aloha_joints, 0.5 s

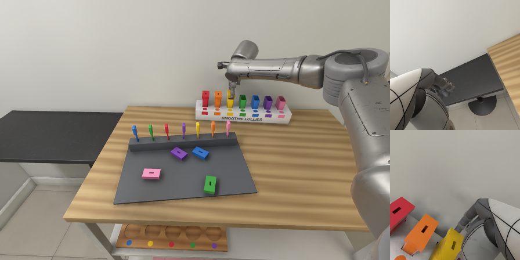R joints 83 60 -91 71 69 -53 62, 837 -437 930, 0 0 -100, 93 -38 0, 34, tips 13 16 134, 15 83 135, 7 49 68, -11 46 60. L joints 61 89 -31 129 82 -85 57, 562 353 1127, 0 0 -100, -100 0 0, 104, tips 9 10 133, 25 -112 135, 7 -113 135, -11 -113 131. Torso joints 639. Base. Head -18 39. Camera 137 -26 1348, 73 -24 -63, -31 -95 0
[1.064, 1.553, -0.541, 2.248, 1.427, -1.483, 0.992, 1.00, 0.009, 0.010, 0.133, 0.025, -0.112, 0.135, 0.007, -0.113, 0.135, -0.011, -0.113, 0.131, 1.450, 1.051, -1.590, 1.231, 1.212, -0.924, 1.087, 0.33, 0.013, 0.016, 0.134, 0.015, 0.083, 0.135, 0.007, 0.049, 0.068, -0.011, 0.046, 0.060, 0.639, 0.000, 0.000, 0.000, -0.318, 0.683]

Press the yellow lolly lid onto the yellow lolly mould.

[1.064, 1.553, -0.542, 2.247, 1.426, -1.484, 0.992, 1.00, 0.009, 0.010, 0.133, 0.025, -0.112, 0.135, 0.007, -0.113, 0.135, -0.011, -0.113, 0.131, 1.432, 1.044, -1.589, 1.227, 1.196, -0.910, 1.099, 0.18, 0.013, 0.051, 0.125, 0.020, 0.049, 0.125, 0.007, 0.048, 0.068, -0.011, 0.046, 0.060, 0.639, 0.000, 0.000, 0.000, -0.316, 0.684]
